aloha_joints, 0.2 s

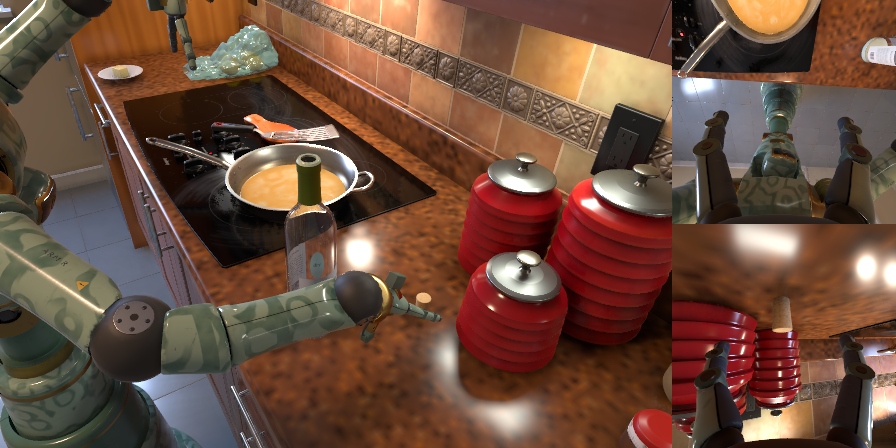R joints 57 61 -57 63 -79 37 55, 544 -388 56, 74 24 -63, -31 95 0, 83, tips 0 -50 96, 0 49 97. L joints 125 12 -80 76 -62 112 -18, 358 -12 357, 0 0 -100, 0 -100 0, 83, tips 0 50 96, 0 -49 97. Torso joints 428. Camera 176 -777 586, 42 69 -59, 86 -51 1
[2.188, 0.212, -1.404, 1.319, -1.075, 1.953, -0.318, 1.00, 0.000, 0.050, 0.096, 0.000, -0.049, 0.097, 1.003, 1.060, -0.990, 1.095, -1.380, 0.645, 0.967, 1.00, 0.000, -0.050, 0.096, 0.000, 0.049, 0.097, 0.428]

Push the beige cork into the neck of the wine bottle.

[2.186, 0.213, -1.406, 1.320, -1.076, 1.951, -0.319, 1.00, 0.000, 0.050, 0.096, 0.000, -0.049, 0.097, 1.002, 1.057, -0.990, 1.091, -1.378, 0.644, 0.964, 1.00, 0.000, -0.050, 0.096, 0.000, 0.050, 0.097, 0.428]
